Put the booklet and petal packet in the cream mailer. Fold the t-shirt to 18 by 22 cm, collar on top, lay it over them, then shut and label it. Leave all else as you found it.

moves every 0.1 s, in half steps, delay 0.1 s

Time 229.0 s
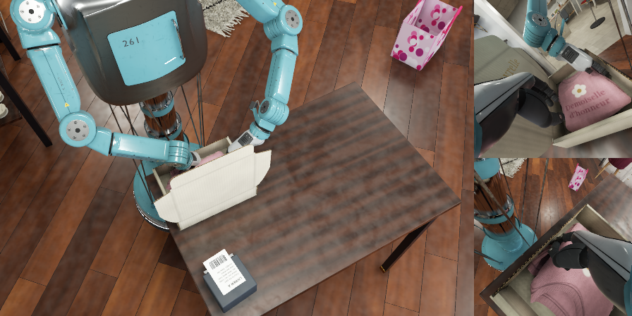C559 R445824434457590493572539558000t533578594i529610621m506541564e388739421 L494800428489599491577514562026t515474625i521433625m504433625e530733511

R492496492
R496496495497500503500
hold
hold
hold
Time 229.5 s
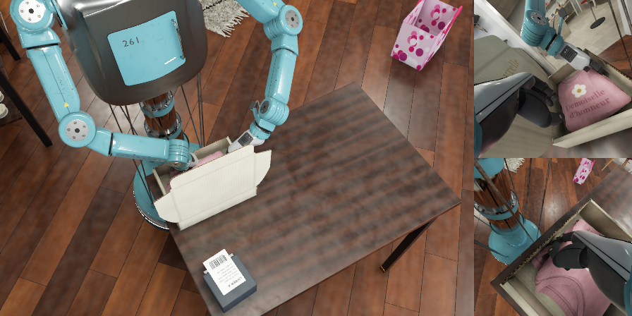C559 R443823432452587490569544557000t533578594i529610621m506541564e388738420 L494800428489599491577514562026t515474625i521433625m504433625e530733511

R498500499
R495500497501498502500
R492498494499498504500
R491498490
R486498487497498505500
R484498488495498505500
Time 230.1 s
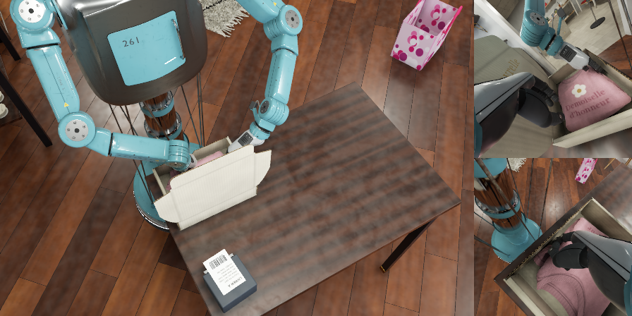C559 R442823431451586489568546557000t533578594i529610621m506541564e388738419 L494800428489599491577514562026t515474625i521433625m504433625e530733511

R480496489495498505500
R481496491495498505500
R481496491493500506500
R481496491493500506500
R480498489495498505500
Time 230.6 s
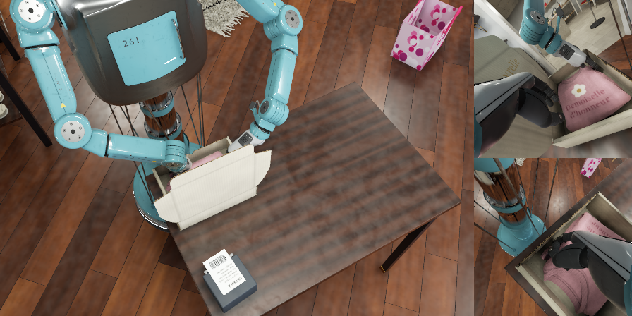C559 R437822428447583484564552556000t533578594i529610621m506541564e386737417 L494800428489599491577514562026t515474625i521433625m504433625e530733511

R482498486
R486498485499498502500
R488498485499500502500
R491500484499500502500
R498500484
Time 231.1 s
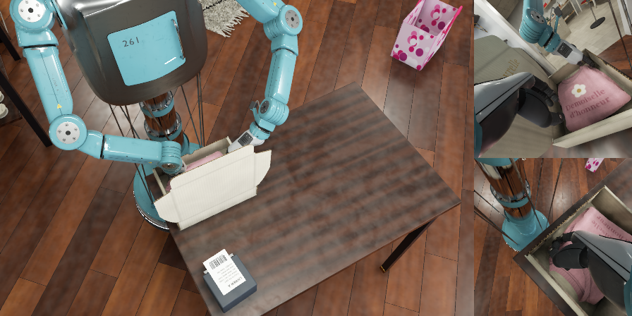C559 R432821424444581482562555555000t533578594i529610621m506541564e383736416 L494800428489599491577514562026t515474625i521433625m504433625e530733511

R501500487
R500500494
R499498504
R499490513
R502468514
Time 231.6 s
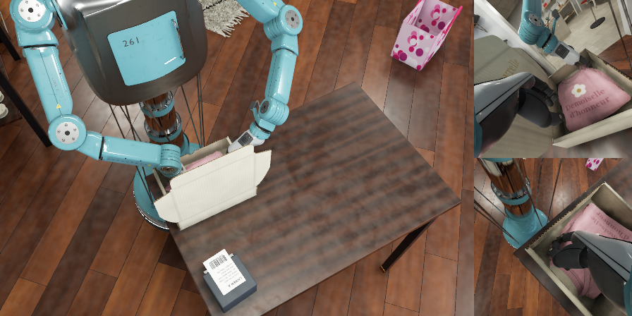C559 R432821422444581481562556555000t533578594i529610621m506541564e383735415 L494800428489599491577514562026t515474625i521433625m504433625e530733511

R505446511500502500500e492478477
R508444508499508496500
R508454506500516494500
R507462504500522492500
R507468504499524488500
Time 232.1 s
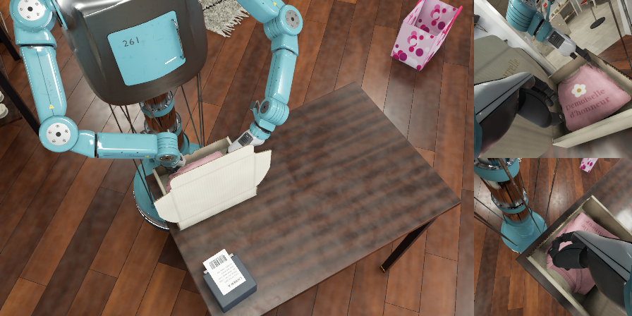C559 R433810425445582484566554551000t533578594i529610621m506541564e379732411 L494800428489599491577514562026t515474625i521433625m504433625e530733511

R507474504499526488500
R507478504499526488500
R507482504499524488500
R507488502499522488500
R505494503500516492500
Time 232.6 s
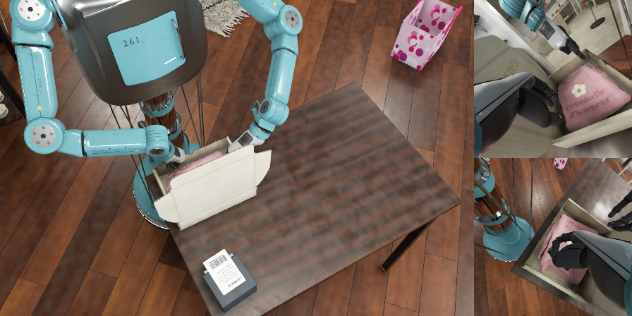C559 R435803427452588495582547534000t533578594i529610621m506541564e371731409 L494800428489599491577514562026t515474625i521433625m504433625e530733511

R502498501501512496500
hold
R500500500
hold
hold
R502500501499500498500 L505496505
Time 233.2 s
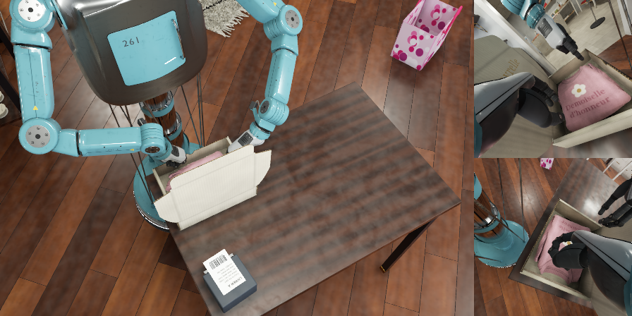C559 R436802427456590499586543526000t533578594i529610621m506541564e369731410 L494800428489599491577514562026t515474625i521433625m504433625e530733511

R504500501499502498500 L513492509500498500500
R511500501499504496500 L522486519499496502500
R516500504498506494500 L532480525499494502500
R521500507496506495500 L537476529499494502500
R526500505496508493500 L539474531499492502500
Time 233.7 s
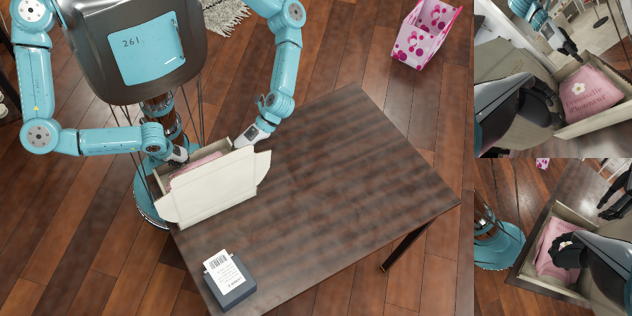C559 R439803428459591499589540523000t533578594i529610621m506541564e369732410 L499797432489599489575515564026t515474625i521433625m504433625e533731516

R533500506495510491500 L540474533499492502500
R537500507495512489500 L539474531499494502500
R539500508494514487500 L539476531497494503500
R541500507494514485500 L539476531497494503500
R543500507494514487500 L539476531499492502500
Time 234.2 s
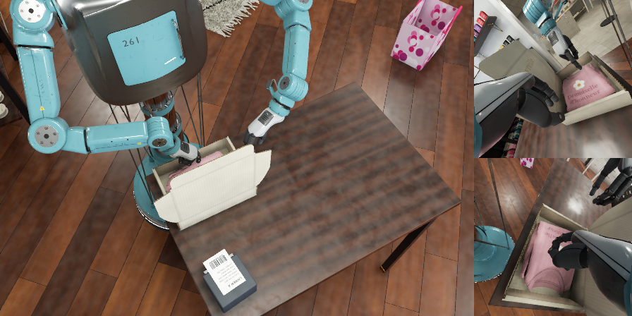C559 R448803429467594499594533511000t533578594i529610621m506541564e372734413 L509790440487598487571519568026t515474625i521433625m504433625e538726527

R545500506494514487500 L536476527499494504500
R546502508497516488500 L527484522499496502500
R550506507499516490500 L516490512
R552508507499516490500 L508496506500498500500
R552510507497516490500
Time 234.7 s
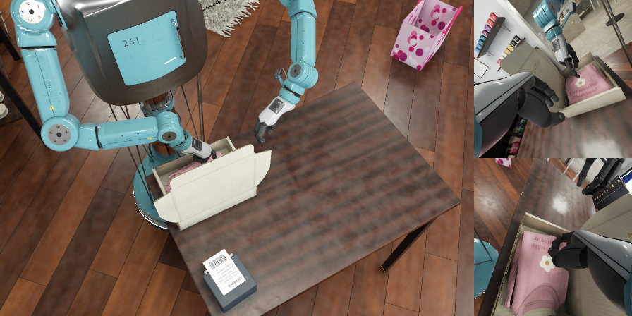C559 R461804431477597501597523497000t533578594i529610621m506541564e378738417 L516785446486598485567521571026t515474625i521433625m504433625e540721535

R552512507497518490500 L500500500
R549514505499518490500e533510522
R543518505499516490500
R538520502497514490500
R531526500498512492500
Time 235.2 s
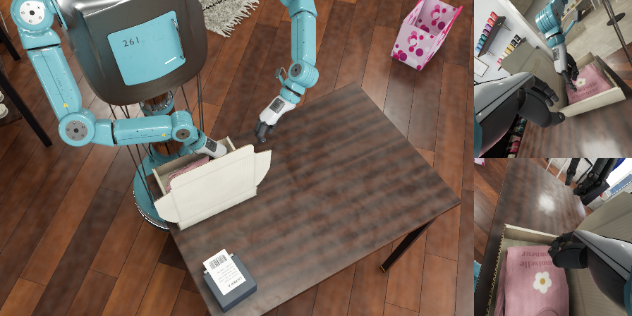C559 R474808433485599503597515482000t533578594i529610621m506541564e387742424 L516785446486598485567521571026t515474625i521433625m504433625e541720535

R524532498
R516542498499502498500
R510548497
R504550499
R499550498
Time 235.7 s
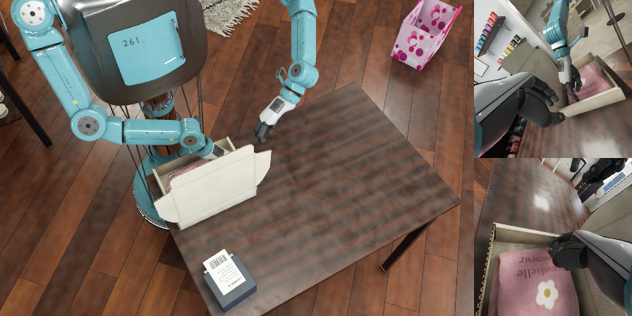C559 R479818432488599503597513477000t533578594i529610621m506541564e393744430 L516785446486598485567520571026t515474625i521433625m504433625e541720535

R495548497
R488542493
R483526490
R478512487
R476504488
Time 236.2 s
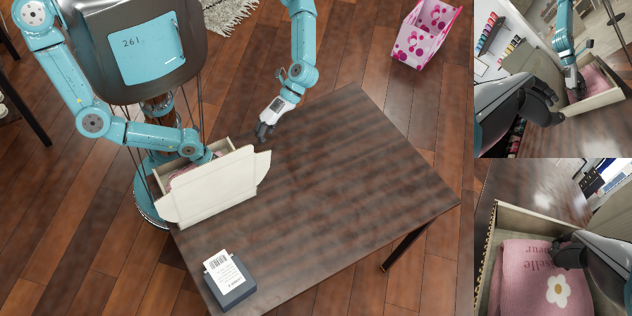C559 R477828431488599502597512478000t533578594i529610621m506541564e394746433 L516785446486598485567521571026t515474625i521433625m504433625e541720535

R478502487
R483500492
R490502494i499498501
R495502497
hold
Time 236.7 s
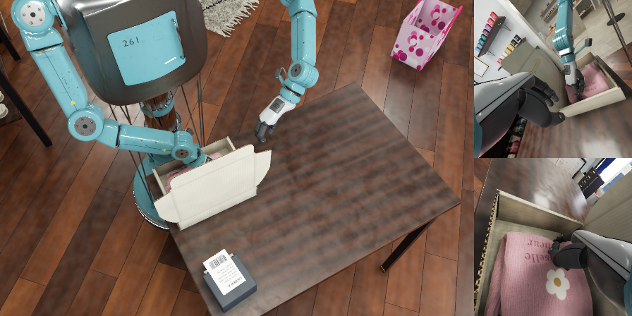C559 R473828429488599503597512478000t533578594i529611621m506541564e389746431 L516785446486598485567521571026t515474625i521433625m504433625e540720535

hold
Ri499497501
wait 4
R502500501
R505500505
R511500509i499498501
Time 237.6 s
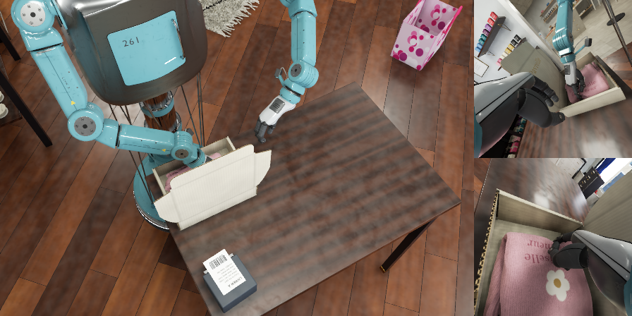C559 R473828429488599502597512478000t533578594i529610621m506541564e389746431 L516785446486598485567521571026t515474625i521433625m504433625e540720535

R517498516
R517498518
R512496520
R502496522501494502500i501501499
R494494522501490502500i501502499e495496491
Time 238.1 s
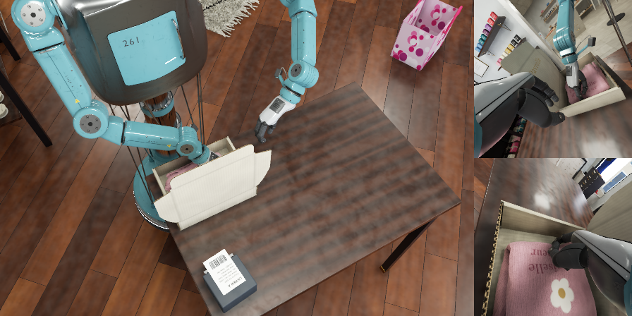C559 R476827433488599503597512478000t533578594i528608622m506541564e392746434 L516785446486598485567521571026t515474625i521433625m504433625e541720535

R490494524501488502500
R488496526501488502500
R487498528502486501500
R486500526502486499500
R484502523500488500500
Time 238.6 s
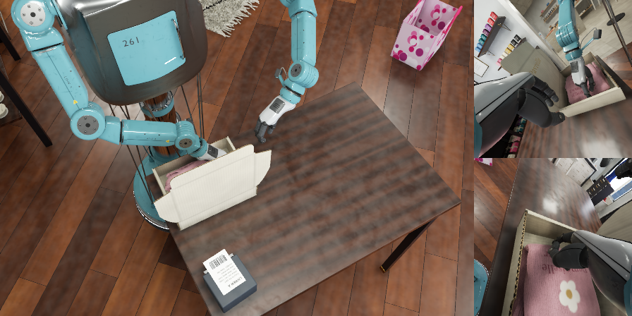C559 R473826440486599502598514489000t533578594i529610621m506541564e390746432 L516785446486598485567521571026t515474625i521433625m504433625e540720535

R484502523500488500500
R482504517500486500500
R484504511500488500500
R482504503500492500500
R480502495
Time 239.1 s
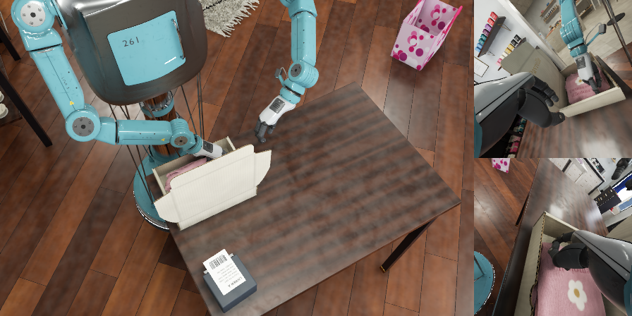C559 R469827444486599500599514500000t533578594i529610621m506541564e387747431 L516785446486598485567521571026t515474625i521433625m504433625e540720535

R476504490
R479502491
R483502492
hold
R504500501
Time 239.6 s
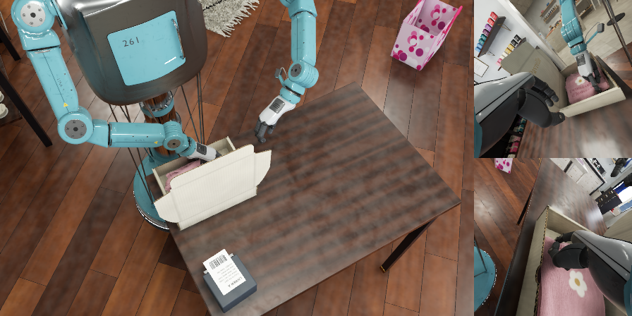C559 R464828442487599500599513501000t533578594i529610621m506541564e382747429 L516785446486598485567521571026t515474625i521433625m504433625e540720535

R514496506
R521484507
R521472502
R517456495501502502500
R514446490501504502500
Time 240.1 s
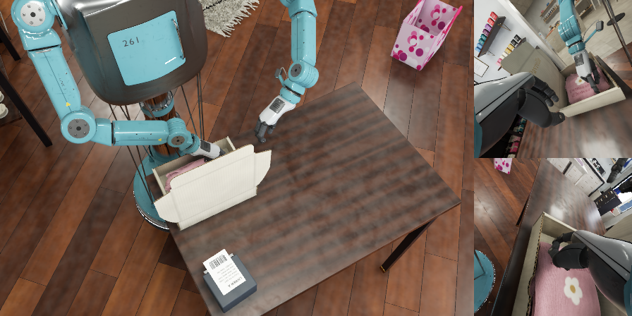C559 R468823443486599500599514501000t533578594i529610621m506541564e384746429 L516785446486598485567521571026t515474625i521433625m504433625e540720535

R508448485500512500500
R504456484500520500500
R500462484500524500500e491496490
R497464480500524500500e491496490
R494468479500522500500
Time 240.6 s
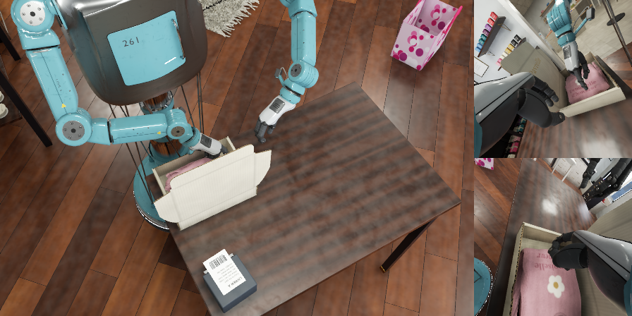C559 R469811439486599502598514486000t533578594i529610621m506541564e383744426 L516785446486598485567521571026t515474625i521433625m504433625e540720535

R493474481500520500500
R494482485500516500500
R495490489500510500500
hold
R499500498500502500500
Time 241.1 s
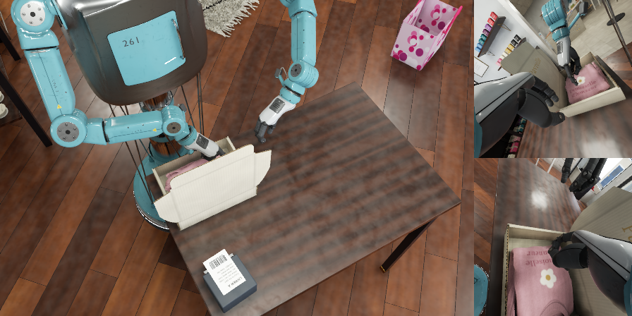C559 R468806435487599504595514472000t533578594i529610621m506541564e380744425 L516785446486598485567521571026t515474625i521433625m504433625e540720535

hold
hold
R505500496
R511500493500498500500
R519500487
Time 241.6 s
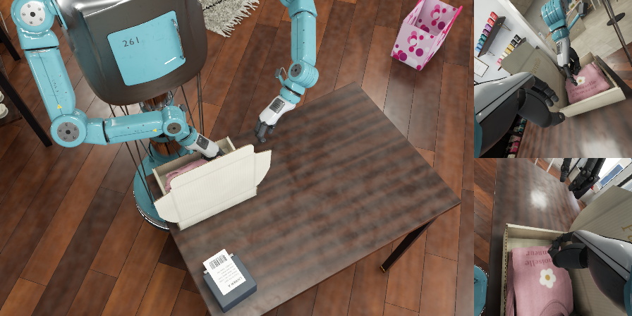C559 R468806434487599504595514472000t533578594i529610621m506541564e380744425 L516785446486598485567521571026t515474625i521433625m504433625e541720535

R526502481500496500500
R532506475498494501500
R536508472498494499500
R534512474499494498500
R531516475499494498500
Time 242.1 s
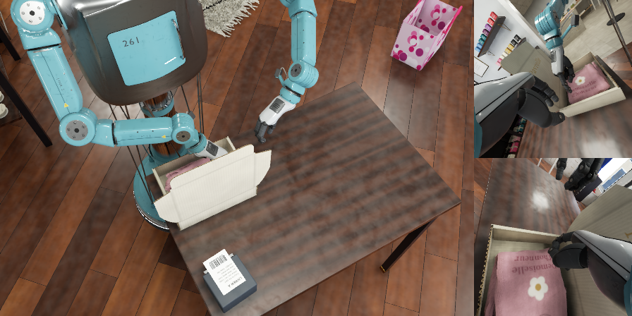C559 R476807429487599503596513476000t533578594i529610621m506541564e387742424 L516785446486598485567520571026t515474625i521433625m504433625e541720535

R526518481499494498500
R522522484499494498500
R518530489
R514538492
R509544494
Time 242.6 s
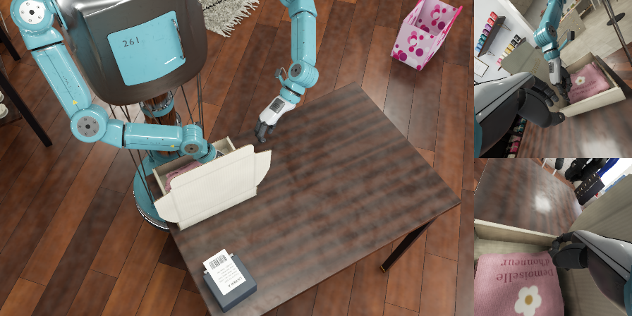C559 R482814424488599502597513480000t533578594i529610621m506541564e395740426 L516785446486598485567520571026t515474625i521433625m504433625e541720535

R505548496
R501550498
R498548499e523498515
R491534496e511496501
R483518492e495496491
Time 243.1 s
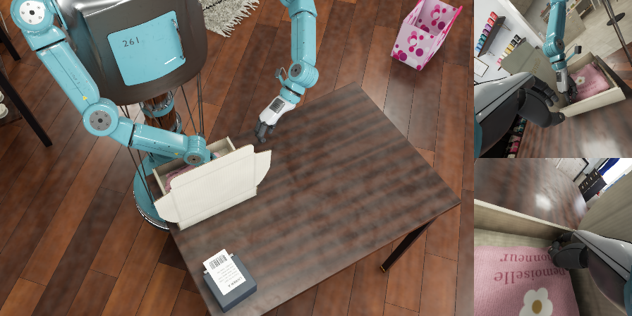C559 R483826423488599502597513480000t533578594i529610621m506541564e401741431 L516785446486598485567521571026t515474625i521433625m504433625e541720535

R474508486e479500485
R472504487e471504483
R476502488e474506486
R486500494e483502492
R498498499
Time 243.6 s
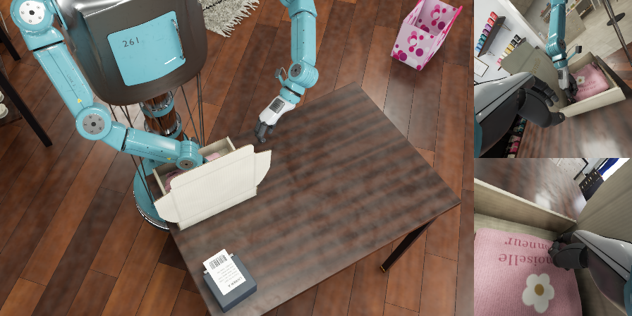C559 R477828420488599502597512480000t533578594i529610621m506541564e397741428 L516785446486598485567521571026t515474625i521433625m504433625e541721535

R507498502
R514492505
R516482506500504500500
R512466507499510498500
R504454505499516498500
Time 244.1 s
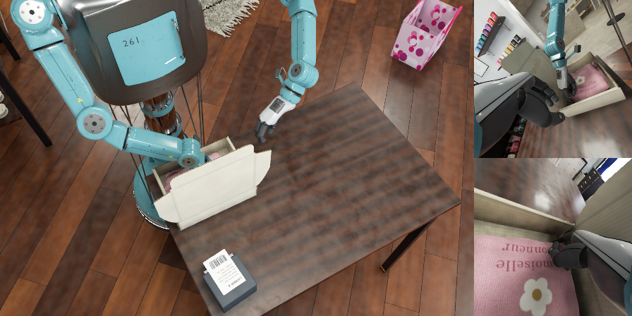C559 R479825421488599502597512478000t533578594i529610621m506541564e398741428 L516785446486598485567521571026t515474625i521433625m504433625e541720535

R498464501499522496500
R495484497499522498500
R490496494499522498500
R485498492498522499500
R483500490498522499500
